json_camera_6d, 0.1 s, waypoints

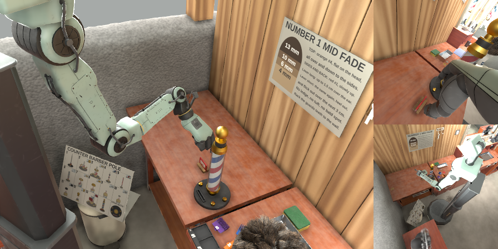R 76 88 1329, 10 66 74, 69 49 -54, 50, tips 20 9 149, 19 103 150, 8 53 90, -13 48 80. Base. Camera 1836, 5 -77 -64
{"arm": {"position": [0.076, 0.088, 1.329], "rotation": [0.721, -0.563, 0.404, 0.686, 0.493, -0.536], "gripper": 0.050, "thumb": [0.020, 0.009, 0.149], "index": [0.019, 0.103, 0.150], "middle": [0.008, 0.053, 0.090], "ring": [-0.013, 0.048, 0.080]}, "base": [0.000, 0.000, 0.000]}

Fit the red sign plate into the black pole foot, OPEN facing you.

{"arm": {"position": [0.065, 0.122, 1.366], "rotation": [0.851, -0.471, 0.232, 0.496, 0.576, -0.650], "gripper": 0.050, "thumb": [0.019, 0.009, 0.148], "index": [0.020, 0.103, 0.150], "middle": [0.008, 0.053, 0.090], "ring": [-0.013, 0.048, 0.080]}, "base": [0.000, 0.000, 0.001]}
